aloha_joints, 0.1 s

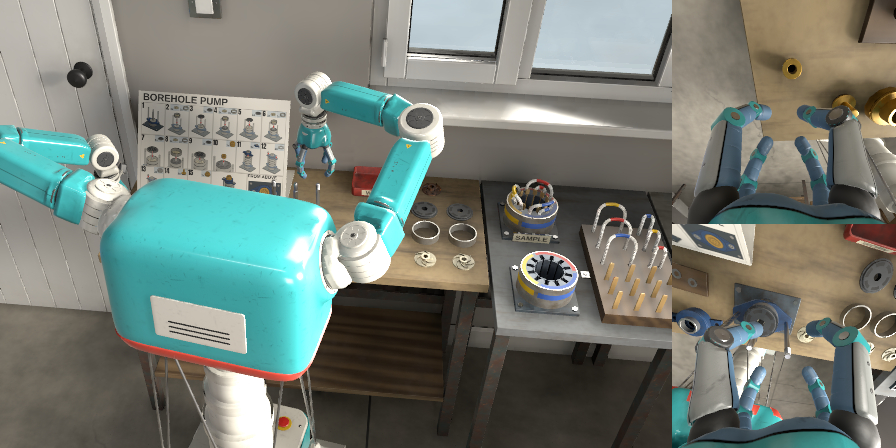R joints 109 40 -80 92 -70 89 7, 453 -66 213, -1 -1 -100, -39 -92 1, 66, tips 0 -39 123, 40 0 123, 0 40 123, -41 0 123. L joints 79 109 -94 138 -91 64 6, 287 418 59, -1 0 -100, 79 -62 0, 42, tips 0 28 123, 27 0 123, 0 -28 123, -27 0 123. Torso joints 323. Camera -933 -469 1247, 74 18 -65, 25 -97 2
[1.381, 1.908, -1.639, 2.401, -1.590, 1.124, 0.102, 0.33, 0.000, 0.028, 0.123, 0.027, 0.000, 0.123, 0.000, -0.028, 0.123, -0.027, 0.000, 0.123, 1.908, 0.697, -1.402, 1.600, -1.224, 1.547, 0.118, 0.52, 0.000, -0.039, 0.123, 0.040, 0.000, 0.123, 0.000, 0.040, 0.123, -0.041, 0.000, 0.123, 0.323]

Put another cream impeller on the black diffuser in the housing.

[1.381, 1.908, -1.639, 2.401, -1.591, 1.124, 0.102, 0.34, 0.000, 0.028, 0.122, 0.028, 0.000, 0.123, 0.000, -0.028, 0.123, -0.028, 0.000, 0.123, 1.847, 0.868, -1.432, 1.810, -1.255, 1.477, 0.306, 0.53, 0.000, -0.041, 0.123, 0.041, 0.000, 0.124, 0.000, 0.040, 0.123, -0.040, 0.000, 0.124, 0.323]
